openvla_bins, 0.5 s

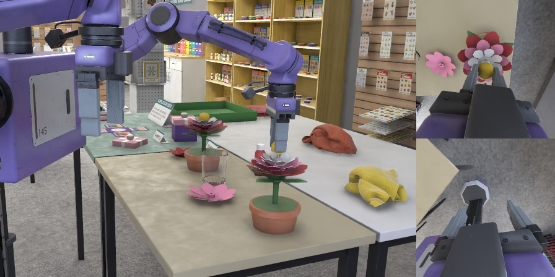R -170 -27 750, -2 97 22, -16 22 -96, 94. L 175 15 1147, -2 97 22, 12 23 -97, 34. Base. Camera 486, 2 -97 -22

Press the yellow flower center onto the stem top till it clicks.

128 128 128 128 128 128 255 128 136 130 128 128 128 66 128 128 128
